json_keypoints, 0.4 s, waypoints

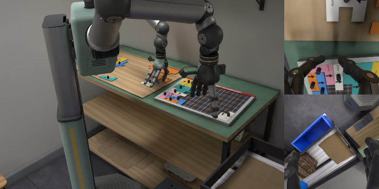R 382 -500 339, 0 0 -100, 0 100 0, 126, tips 0 -75 145, 23 74 147, 0 74 147, -23 74 147. L 406 230 75, -2 -1 -100, 87 50 -2, 25, tips 0 22 144, 23 -102 129, 0 -20 146, -23 -97 134. Base. Camera 13 -1349 873, 15 86 -48, 98 -20 -5
{"right": {"points": [382.4, -500.5, 459.3, 382.2, -573.2, 339.1, 382.2, -427.1, 339.5], "thumb": [0.0, -75.3, 145.1], "index": [23.0, 73.7, 146.7], "middle": [0.0, 73.7, 146.7], "ring": [-23.0, 73.7, 146.7]}, "left": {"points": [408.4, 230.5, 195.2, 425.4, 240.7, 74.8, 386.4, 218.4, 75.8], "thumb": [0.0, 22.3, 144.4], "index": [23.0, -102.4, 129.2], "middle": [0.0, -20.3, 146.1], "ring": [-23.0, -97.4, 133.7]}, "base": [0.0, 0.0, 0.000]}

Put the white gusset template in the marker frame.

{"right": {"points": [382.5, -501.1, 458.6, 382.4, -574.0, 338.5, 382.5, -427.9, 338.7], "index": [23.0, 73.6, 146.8], "middle": [0.0, 73.6, 146.8], "ring": [-23.0, 73.6, 146.8]}, "left": {"points": [368.0, 325.1, 194.4, 390.9, 321.5, 74.5, 345.9, 327.9, 74.3], "thumb": [0.0, 22.1, 144.4], "index": [23.0, -103.2, 128.8], "middle": [0.0, -21.2, 145.8], "ring": [-23.0, -102.7, 129.4]}, "base": [-0.3, 0.3, 0.000]}
